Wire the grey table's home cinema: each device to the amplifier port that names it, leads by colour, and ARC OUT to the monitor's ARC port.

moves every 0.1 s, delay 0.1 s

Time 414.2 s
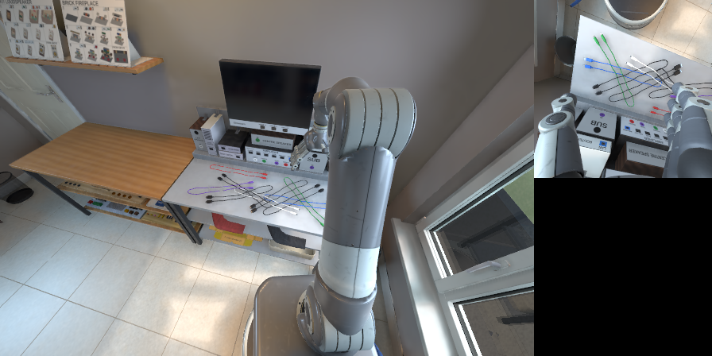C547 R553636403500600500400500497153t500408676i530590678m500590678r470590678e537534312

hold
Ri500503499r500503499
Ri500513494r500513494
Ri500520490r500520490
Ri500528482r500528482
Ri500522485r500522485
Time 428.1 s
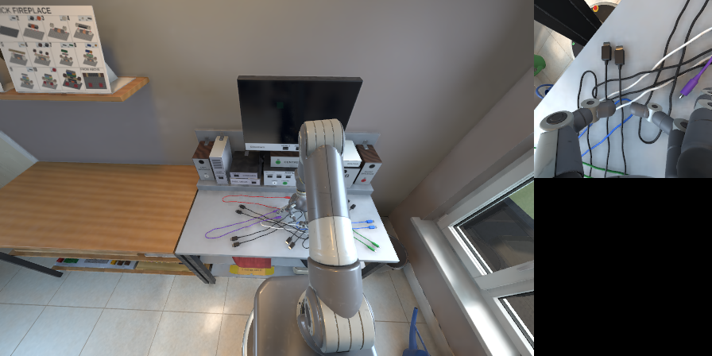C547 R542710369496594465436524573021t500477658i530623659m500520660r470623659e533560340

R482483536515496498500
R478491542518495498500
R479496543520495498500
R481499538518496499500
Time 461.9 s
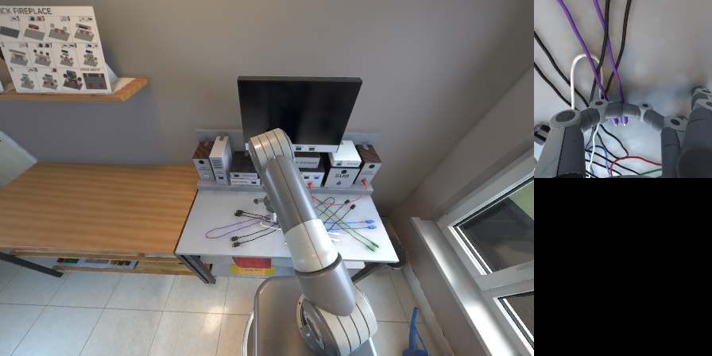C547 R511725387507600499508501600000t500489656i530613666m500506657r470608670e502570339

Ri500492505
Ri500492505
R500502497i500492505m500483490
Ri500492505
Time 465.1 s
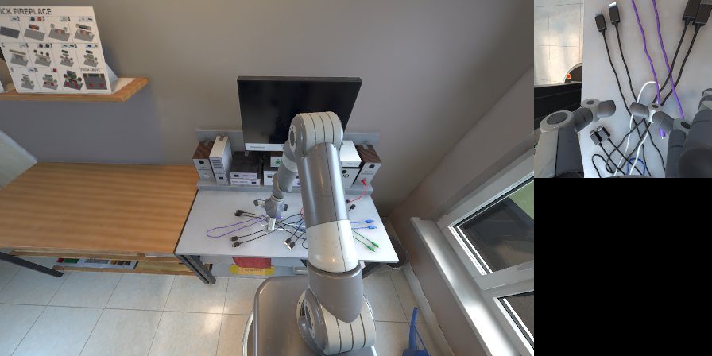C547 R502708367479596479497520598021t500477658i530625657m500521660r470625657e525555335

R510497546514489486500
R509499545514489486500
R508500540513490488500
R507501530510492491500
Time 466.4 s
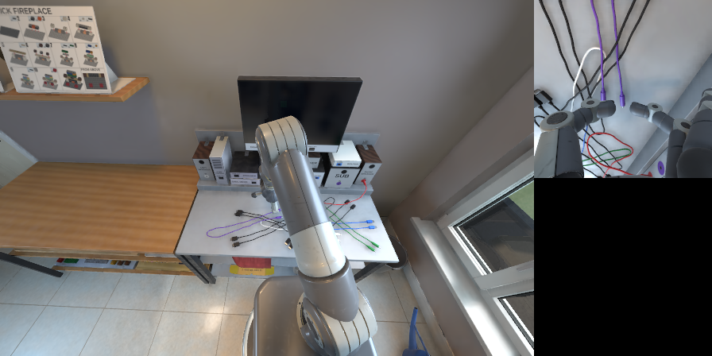C547 R509710393506600504472498596021t500477658i530625657m500521660r470625657e510560335

R508527504501482500500t500504498i500498501m500494497r500497502
R506525503501486500500t500501500i500501499m500500501r500501499
R503520501500492501500t500503498i500502498m500494498r500499501
R501515501t500500501i500503497m500502502r500502499
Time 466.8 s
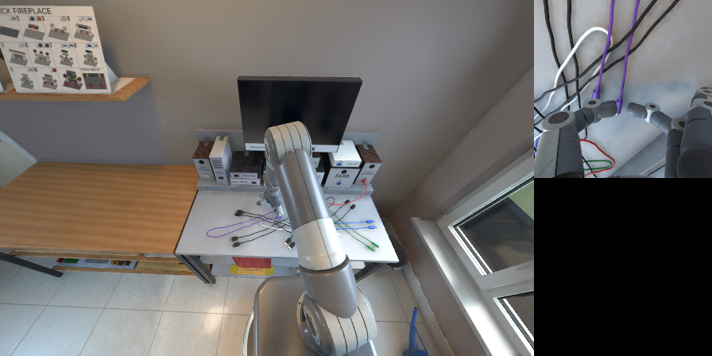C547 R512721394504600506451497587014t500480657i530620661m500517659r470624658e514567342

R500511504i500505496
R498508505
R498506504i500505496
R499503502t500499500i500504496
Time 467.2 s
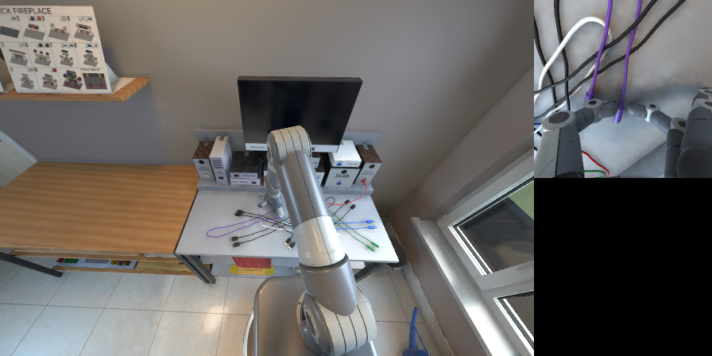C547 R512726396504600506450497587015t500480658i530622659m500518660r470625657e514571344

Rt500501500i500502498m500496500
Rm500495500
Rt500501500m500495500
R500500500m500495500
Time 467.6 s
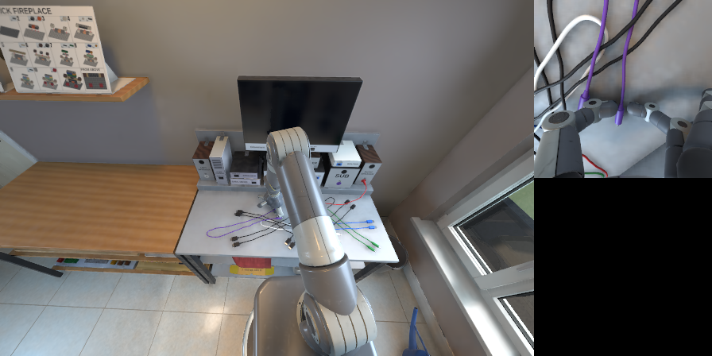C547 R511726396504600506450497587011t500480658i530625657m500515660r470625657e514571344

Rm500495500
Rm500495500
Rm500499500
Rt500505498i500496503m500493496r500498502
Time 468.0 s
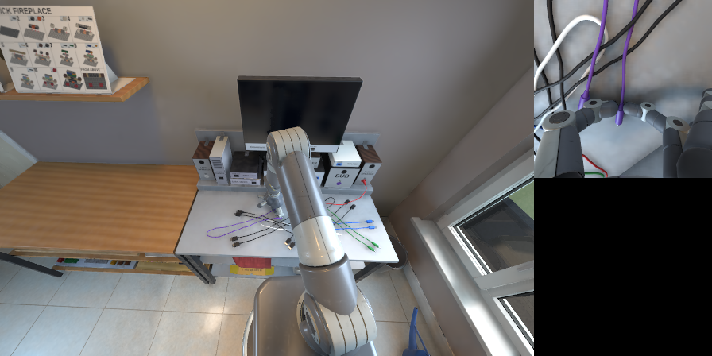C547 R511726396504600506450497587006t500480658i530625657m500510660r470625657e514571344

Rt500508496i500493506m500490493r500493506
Rt500507497i500493506m500492495r500491508
Rt500506498i500492506m500493497r500491507
Ri500492506m500493497r500492506
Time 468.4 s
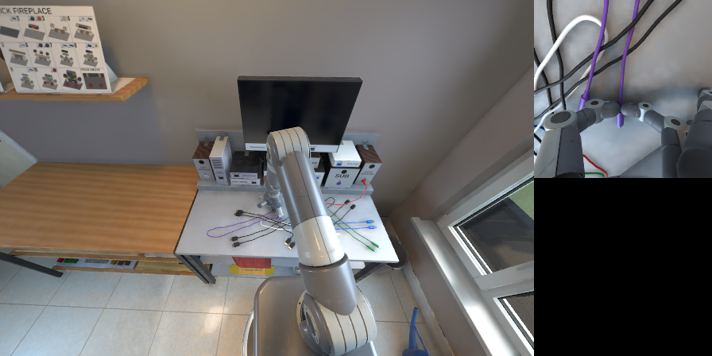C547 R511726396504600506450497587001t500483657i530619662m500507658r470618663e514571344

Rt500506498i500492506r500493505
Rt500508497i500492505m500490495r500497502
Rt500509495i500492505m500488493r500498501
Rt500510494i500492505m500485491
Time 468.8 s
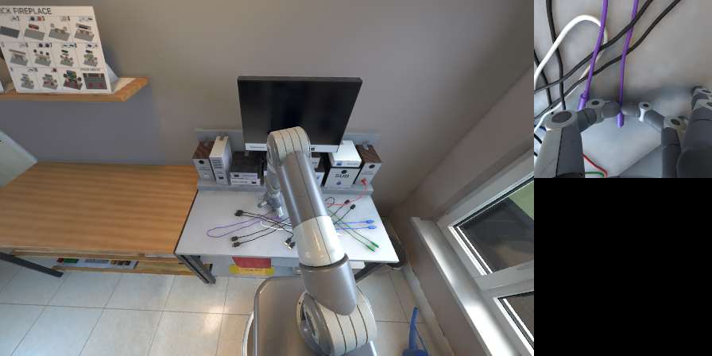C547 R511726396503600507450496587000t500484658i530612667m500507659r470608670e514570344

R501502499499500499500t500511494i500492505m500483490
Rt500512493i500492505m500482488
Rt500513493i500492505m500481488
Ri500492505m500480487
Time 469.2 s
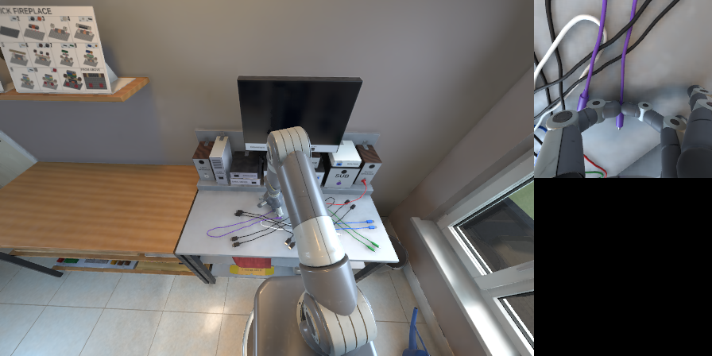C547 R511726397503600508450495587000t500485657i530610668m500507660r470605672e514570344

Ri500492505
hold
hold
hold
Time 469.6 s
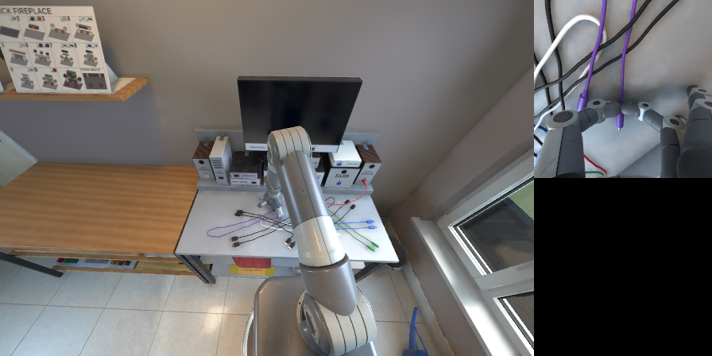C547 R511725397503600508450495587000t500485658i530609669m500507660r470605672e514570344

Rt500513492i500492505m500479486r500503498
hold
hold
hold
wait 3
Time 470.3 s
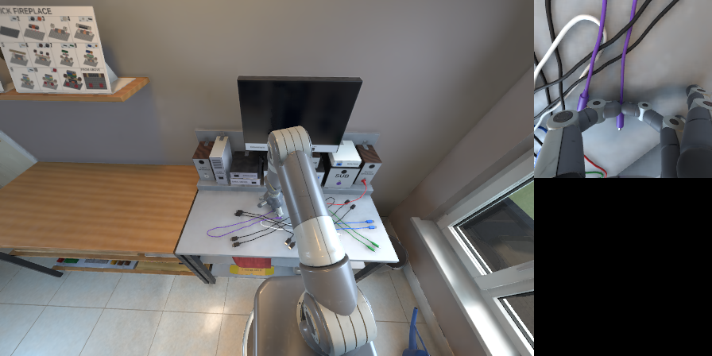C547 R511725397503600508450495587000t500485658i530608670m500507660r470605672e514570344

hold
hold
hold
hold
hold
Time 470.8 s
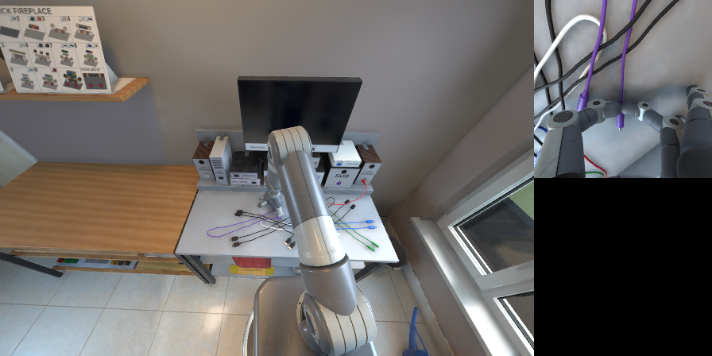C547 R511725397503600508450495587000t500485658i530608670m500507660r470605672e514570344

hold
hold
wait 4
R501497498
R501489498
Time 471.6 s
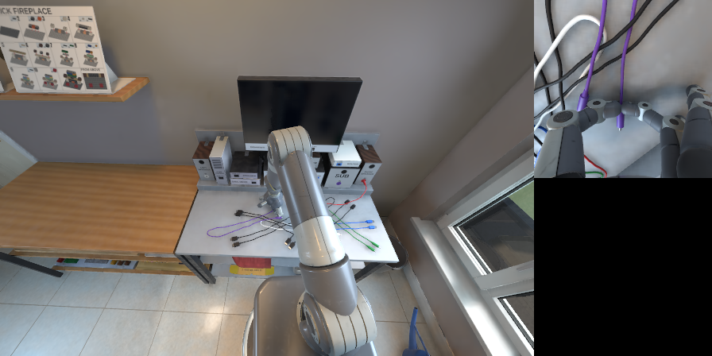C547 R511725397503600508450495587000t500485658i530608670m500507660r470605672e514569343

R500479498499498499500
R502470498499495499500
R512463498499487499500t500514492i500498501e512473484
R523460499499479500500
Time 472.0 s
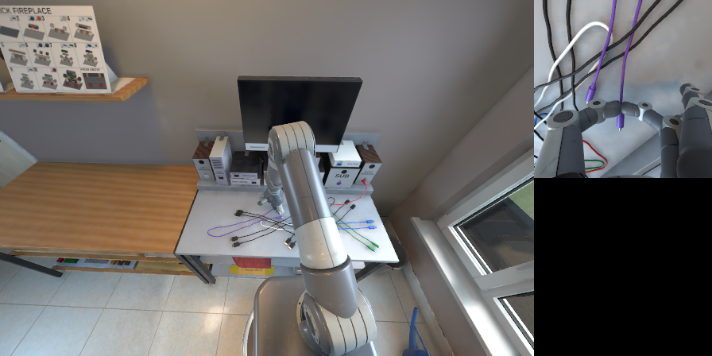C547 R512715396504600507445496583000t500485658i530601674m500507660r470605673e517560338

R536469503499473500500
R547481509499469499500
R551493515498467499500i500498501
R550501520499468500500
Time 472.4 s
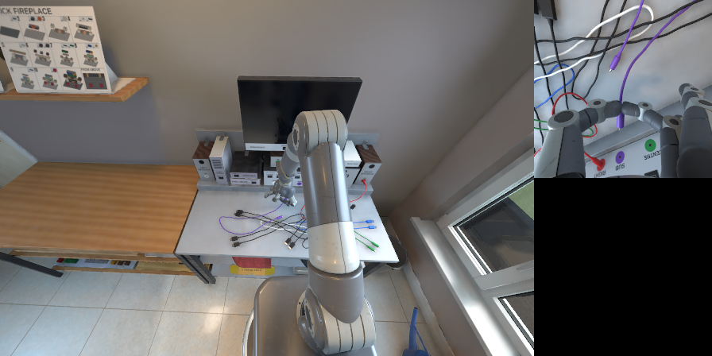C547 R529703398501600507415498552000t500486658i530600674m500507661r470605673e537554336

R546508523499471500500
R540511525500474499500
R527511524500480500500
R514509521500488500500
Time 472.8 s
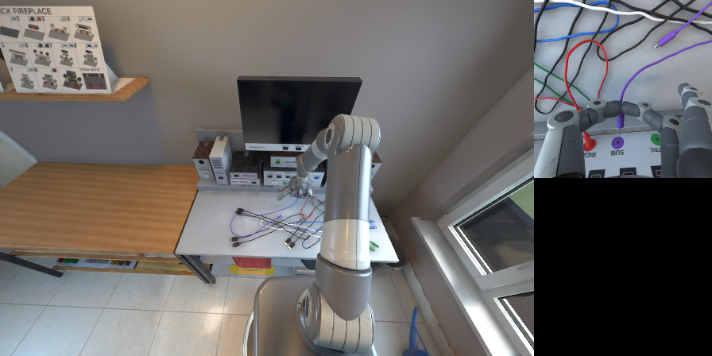C547 R548706408499600506401499512000t500486658i530598675m500507661r470604673e554563340

R505506517501494499500
R500503513
R500501507
hold
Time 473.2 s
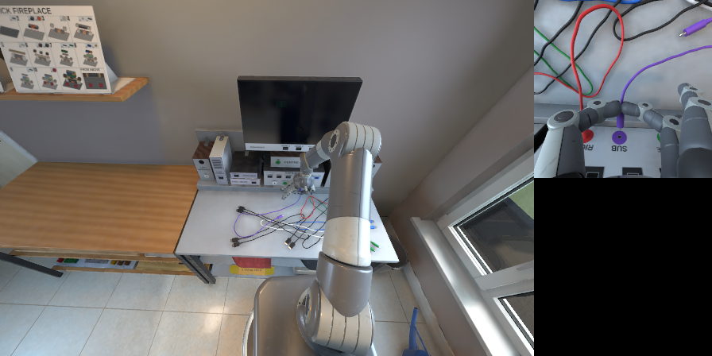C547 R551709414499600506400499503000t500486658i530598675m500507661r470604673e555567343

hold
hold
hold
R500500506
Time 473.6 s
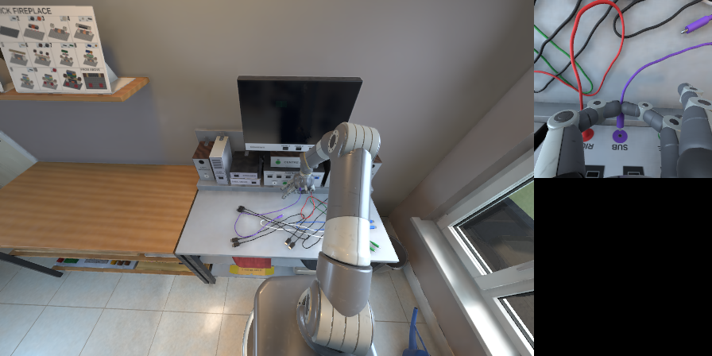C547 R551709415499600506400499504000t500486658i530598675m500507661r470604673e555567343

R500501511500500501500
R500502510
R501502508
R500503505
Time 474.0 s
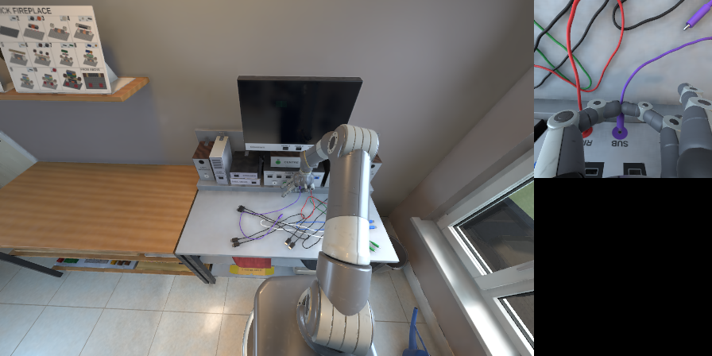C547 R551709418498600506400498504000t500486658i530598675m500507661r470604673e555570345

R500503505
R501501505
R501499505
R500499504
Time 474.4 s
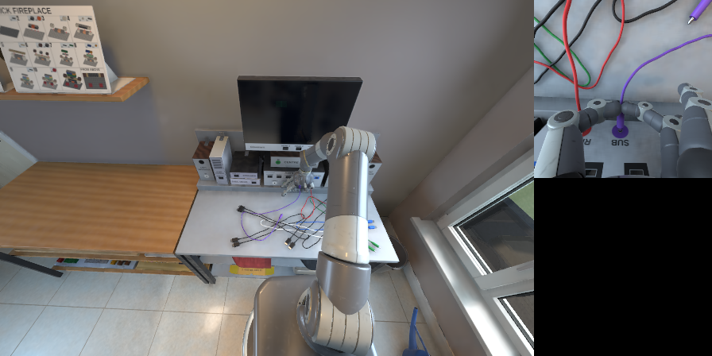C547 R551710420498600506400498504000t500486658i530598675m500507661r470604673e555572346

hold
hold
hold
Rt500511494i500499500m500482489
Rt500509495m500485491
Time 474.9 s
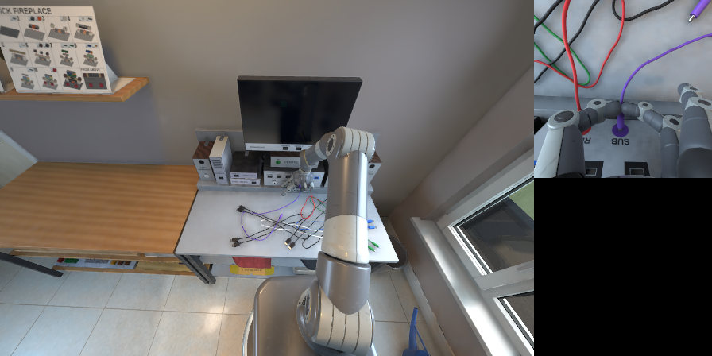C547 R551710421498600506400498504000t500486658i530598675m500507661r470604673e555572346

R500496502t500508496i500499500m500487493
R500492503t500507496i500498501m500489493
R501491504t500506496i500497501m500490494
R501491506t500506496m500491494
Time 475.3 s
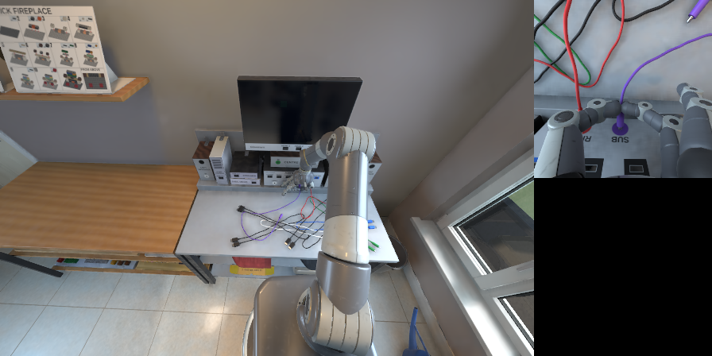C547 R551709421498600506400498504000t500485659i530596676m500507661r470604673e555571346

R501493510t500506497m500491495
R501495513m500491495
R501496517t500505497m500492495
R500496517i500501499
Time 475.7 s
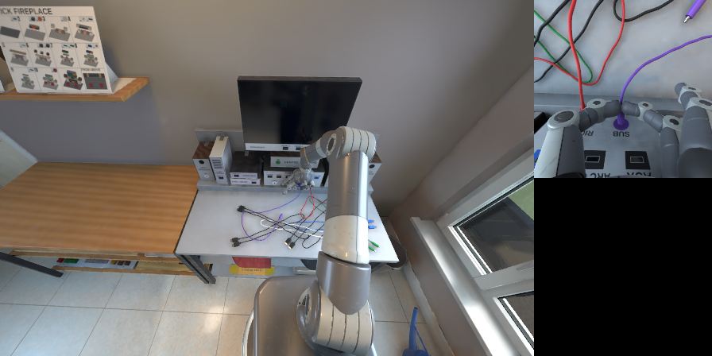C546 R551707423498600505400498504000t500485659i530594677m500508662r470604673e555573347

Ri500502499r500504497
R500496516i500503499r500505497
Ri500503499
hold
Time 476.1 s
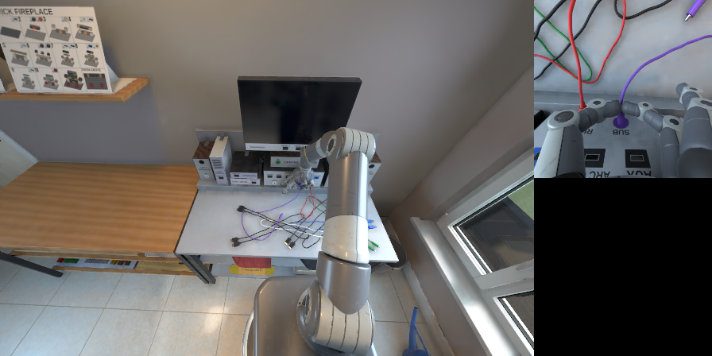C546 R551707423498600505400498503000t500485659i530597675m500508662r470604673e556573347

Ri500502499m500492495r500503498
R500496512t500503498i500508496m500496496r500512491
R500498508500500500500t500499499i500518489m500504498r500515489
R500499504t500496499i500523485m500509498r500517487
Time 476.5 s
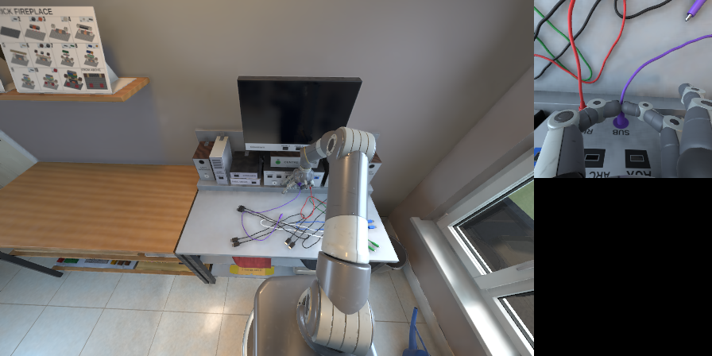C546 R551708423498600505400498502000t500485659i530604672m500509661r470609669e556573347

R500499501t500495499m500509499
R500499501500501500500t500495500i500512490
R500498500t500495500i500506495r500506494
R500491496t500498500m500501500r500506494
